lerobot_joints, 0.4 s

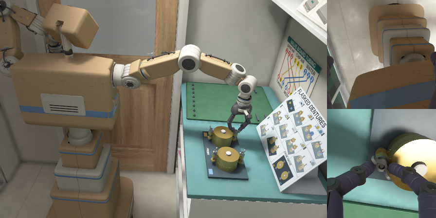R joints 21 124 -102 56 -21 65 -37, -66 -788 98, 0 1 -100, -18 98 1, 17, tips 0 -17 146, 0 17 147. L joints 139 19 -80 140 -65 46 -45, 185 129 172, 0 0 -100, 0 -100 0, 126, tips 0 75 146, 0 -74 147. Torso joints 432. Base. Camera -1091 -482 895, 82 3 -57, 7 -100 4
{"right_j1.pos": 21.2, "right_j2.pos": 124.5, "right_j3.pos": -102.3, "right_j4.pos": 56.1, "right_j5.pos": -21.1, "right_j6.pos": 65.5, "right_j7.pos": -36.8, "right_grip.pos": 14, "right_thumb_x.pos": 0.0, "right_thumb_y.pos": -17.2, "right_thumb_z.pos": 146.2, "right_index_x.pos": 0.0, "right_index_y.pos": 16.7, "right_index_z.pos": 146.6, "left_j1.pos": 139.2, "left_j2.pos": 19.5, "left_j3.pos": -80.3, "left_j4.pos": 139.9, "left_j5.pos": -64.8, "left_j6.pos": 45.6, "left_j7.pos": -44.8, "left_grip.pos": 100, "left_thumb_x.pos": 0.0, "left_thumb_y.pos": 74.6, "left_thumb_z.pos": 146.0, "left_index_x.pos": 0.0, "left_index_y.pos": -74.1, "left_index_z.pos": 146.5, "t1.pos": 432.2, "forward.pos": 0.0, "left.pos": 0.0, "turn_left.pos": 0.0}

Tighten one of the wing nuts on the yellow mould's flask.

{"right_j1.pos": 24.5, "right_j2.pos": 122.7, "right_j3.pos": -97.3, "right_j4.pos": 52.2, "right_j5.pos": -38.3, "right_j6.pos": 64.0, "right_j7.pos": -10.3, "right_grip.pos": 14, "right_thumb_x.pos": 0.0, "right_thumb_y.pos": -17.5, "right_thumb_z.pos": 145.5, "right_index_x.pos": 0.0, "right_index_y.pos": 16.5, "right_index_z.pos": 146.3, "left_j1.pos": 139.2, "left_j2.pos": 19.4, "left_j3.pos": -80.3, "left_j4.pos": 139.9, "left_j5.pos": -64.8, "left_j6.pos": 45.6, "left_j7.pos": -44.8, "left_grip.pos": 100, "left_thumb_x.pos": 0.0, "left_thumb_y.pos": 74.6, "left_thumb_z.pos": 146.0, "left_index_x.pos": 0.0, "left_index_y.pos": -74.1, "left_index_z.pos": 146.5, "t1.pos": 432.2, "forward.pos": 0.2, "left.pos": -0.3, "turn_left.pos": 0.0}
